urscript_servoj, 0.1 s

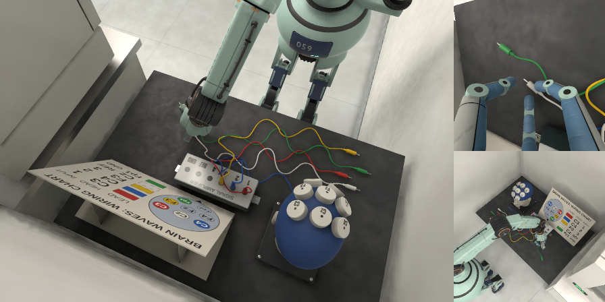R joints 15 55 75 -28 52 -57, 522 -247 40, -19 -36 -91, 43 80 -41, 31, tips 0 -33 147, 16 9 146, -16 9 146. Torso joints 287. Base. Camera 897 37 839, -39 -17 -91, -39 92 -1
servoj([0.2557, 0.9585, 1.3093, -0.4825, 0.9124, -1.0020])
rq_move(200)
set_thumb([0.000, -0.033, 0.147])
set_index([0.016, 0.009, 0.146])
set_middle([-0.016, 0.009, 0.146])
set_torso([0.287])
set_base([0.000, 0.000, 0.0000])

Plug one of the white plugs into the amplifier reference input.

servoj([0.2653, 1.0053, 1.2620, -0.4665, 0.9304, -0.9651])
rq_move(199)
set_thumb([0.000, -0.034, 0.147])
set_index([0.016, 0.010, 0.147])
set_middle([-0.016, 0.009, 0.147])
